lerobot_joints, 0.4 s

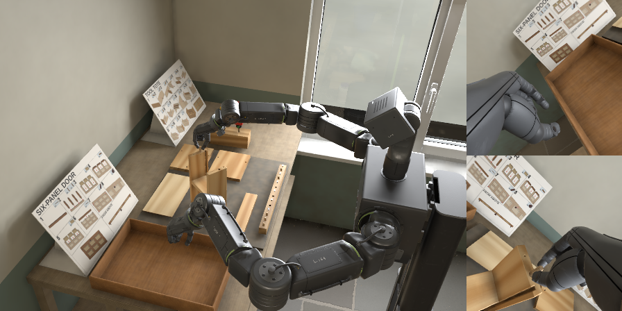R joints 86 38 -81 60 -113 55 -153, 727 -282 1105, 9 1 -100, 100 0 9, 0, tips 13 31 104, 13 50 105, 5 37 54, -8 35 48, -18 35 44. L joints 91 46 -88 95 62 -69 53, 618 202 1102, -1 1 -100, -100 0 1, 14, tips 13 -21 104, 13 -58 106, 5 -36 63, -9 -34 56, -18 -33 50. Torso joints 805. Base. Camera 202 1109 2134, 22 -78 -58, -96 -28 2
{"right_j1.pos": 86.5, "right_j2.pos": 38.1, "right_j3.pos": -81.0, "right_j4.pos": 60.2, "right_j5.pos": -112.8, "right_j6.pos": 55.2, "right_j7.pos": -153.4, "right_grip.pos": 1, "right_thumb_x.pos": 12.7, "right_thumb_y.pos": 30.7, "right_thumb_z.pos": 104.4, "right_index_x.pos": 13.3, "right_index_y.pos": 50.2, "right_index_z.pos": 105.4, "right_middle_x.pos": 5.3, "right_middle_y.pos": 37.3, "right_middle_z.pos": 54.5, "right_ring_x.pos": -8.2, "right_ring_y.pos": 35.4, "right_ring_z.pos": 48.4, "right_little_x.pos": -18.2, "right_little_y.pos": 34.9, "right_little_z.pos": 43.6, "left_j1.pos": 91.0, "left_j2.pos": 46.4, "left_j3.pos": -88.5, "left_j4.pos": 94.9, "left_j5.pos": 61.8, "left_j6.pos": -68.7, "left_j7.pos": 53.5, "left_grip.pos": 17, "left_thumb_x.pos": 12.9, "left_thumb_y.pos": -20.5, "left_thumb_z.pos": 104.2, "left_index_x.pos": 12.6, "left_index_y.pos": -57.9, "left_index_z.pos": 105.8, "left_middle_x.pos": 5.0, "left_middle_y.pos": -36.3, "left_middle_z.pos": 62.6, "left_ring_x.pos": -8.6, "left_ring_y.pos": -33.6, "left_ring_z.pos": 55.7, "left_little_x.pos": -18.3, "left_little_y.pos": -32.8, "left_little_z.pos": 49.6, "t1.pos": 805.4, "forward.pos": 0.0, "left.pos": 0.0, "turn_left.pos": 0.0}

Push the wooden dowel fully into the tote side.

{"right_j1.pos": 86.5, "right_j2.pos": 38.1, "right_j3.pos": -81.0, "right_j4.pos": 60.2, "right_j5.pos": -112.8, "right_j6.pos": 55.2, "right_j7.pos": -153.4, "right_grip.pos": 17, "right_thumb_x.pos": 12.6, "right_thumb_y.pos": 21.1, "right_thumb_z.pos": 104.4, "right_index_x.pos": 12.1, "right_index_y.pos": 57.9, "right_index_z.pos": 105.4, "right_middle_x.pos": 5.4, "right_middle_y.pos": 37.3, "right_middle_z.pos": 58.6, "right_ring_x.pos": -8.2, "right_ring_y.pos": 35.4, "right_ring_z.pos": 51.4, "right_little_x.pos": -18.2, "right_little_y.pos": 33.9, "right_little_z.pos": 46.6, "left_j1.pos": 91.0, "left_j2.pos": 46.4, "left_j3.pos": -88.5, "left_j4.pos": 95.0, "left_j5.pos": 61.8, "left_j6.pos": -68.7, "left_j7.pos": 53.5, "left_grip.pos": 17, "left_thumb_x.pos": 13.0, "left_thumb_y.pos": -20.6, "left_thumb_z.pos": 104.2, "left_index_x.pos": 12.5, "left_index_y.pos": -57.8, "left_index_z.pos": 105.7, "left_middle_x.pos": 4.9, "left_middle_y.pos": -36.3, "left_middle_z.pos": 62.7, "left_ring_x.pos": -8.7, "left_ring_y.pos": -33.7, "left_ring_z.pos": 55.0, "left_little_x.pos": -18.1, "left_little_y.pos": -32.8, "left_little_z.pos": 49.6, "t1.pos": 805.4, "forward.pos": 0.0, "left.pos": 0.0, "turn_left.pos": 0.0}
